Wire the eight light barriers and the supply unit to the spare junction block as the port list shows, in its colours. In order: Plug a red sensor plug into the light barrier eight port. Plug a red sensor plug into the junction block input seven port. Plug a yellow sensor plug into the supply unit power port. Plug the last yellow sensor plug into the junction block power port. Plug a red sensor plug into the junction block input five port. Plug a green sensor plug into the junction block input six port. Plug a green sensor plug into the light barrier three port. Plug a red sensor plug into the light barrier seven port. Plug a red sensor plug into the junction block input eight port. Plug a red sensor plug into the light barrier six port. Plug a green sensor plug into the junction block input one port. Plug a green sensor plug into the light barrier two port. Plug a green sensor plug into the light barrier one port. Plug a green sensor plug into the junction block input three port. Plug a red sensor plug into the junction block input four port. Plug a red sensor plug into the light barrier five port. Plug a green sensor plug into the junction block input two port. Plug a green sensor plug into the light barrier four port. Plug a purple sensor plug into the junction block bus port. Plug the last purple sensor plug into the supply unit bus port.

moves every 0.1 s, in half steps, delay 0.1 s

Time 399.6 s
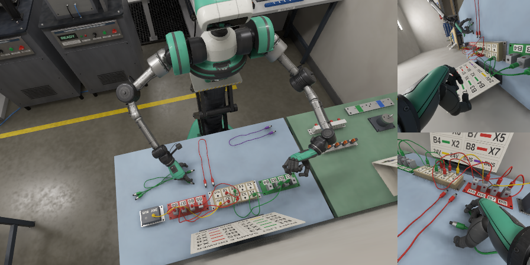C563 R476789339547587518535500406042t514507621i515584619m506543574r490541566l478539559e404707415 L598733316485551415598499482015t517474606i517432608m506457574r490460566l479461559e623709433

R476474500t502510485i502489489
R475478499t501511490i502490495
R475482496t501507498i500501500
R476484494t500510497i501492497m500500499r500500499l501500499
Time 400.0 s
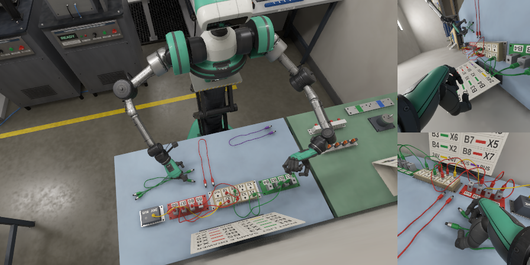C563 R471784338547587517534500406023t516520607i517573608m506543574r490541566l478539559e402704417 L598733316485550415598499482015t517474606i517432608m506457574r490460566l479461559e623709433

R480488496t500499500i500497500m500500501r500500501l501500500
R487492498t500501500
Rm500500501l500500501
R499498501
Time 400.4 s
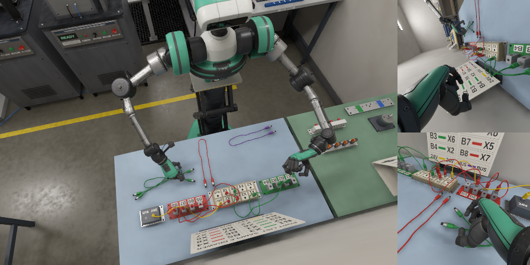C563 R468782338547587517534500406018t516523607i517570608m506543575r490541566l479539559e401703417 L598733316485550415598499482015t517474606i517432608m506457574r490460566l479461559e623709433

Rt501507498i502491497m500500498r500500498l500500499
Rt500501500i500499500m500500499r500499500l500500499
R500500500i499502501l501500500
Rm500500501r500500501l500500501
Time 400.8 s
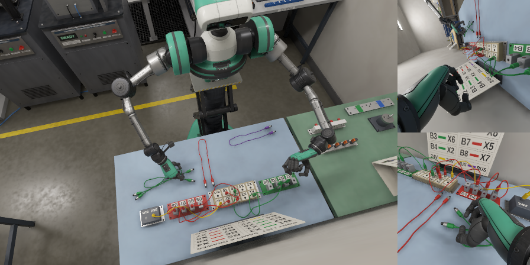C563 R468782338547587517534500406014t517526606i517567607m506543573r490540566l479539559e401702418 L598733316485550415598499482015t517474606i517432608m506457574r490460566l479461559e623709433

R501500501t500497500i499504500
R507506505500498500500t499493500i499506500
R513514512500496500500t500494500
R523528520500492500500
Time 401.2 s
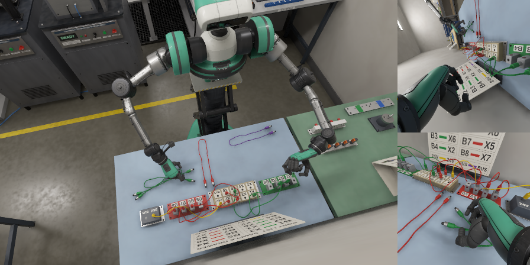C563 R470784339547587518536500407024t516520607i516574608m506543574r490540566l479539560e401703417 L598733316485550415598499482015t517474606i517432608m506457574r490460566l479461559e623709433

R531536526500490500500
R530538524500490500500
R524534518500492500500
R513532512
